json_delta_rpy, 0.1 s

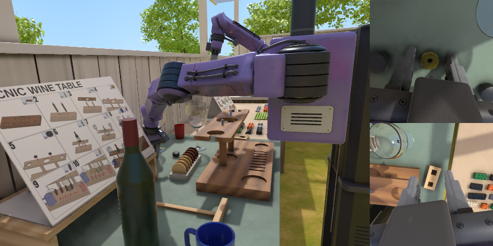R 404 -399 1126, 20 6 -98, 26 -97 0, 40. L 607 -83 776, 23 -16 -96, -58 -82 0, 48. Base. Camera 113 773 1153, 35 -91 -24, -94 -34 -5

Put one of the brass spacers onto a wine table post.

{"left": {"position": {"x": 0.0, "y": -0.1, "z": 0.3}, "rotation": {"roll": 0.0, "pitch": 0.0, "yaw": 0.2}, "grip": 0.09}}
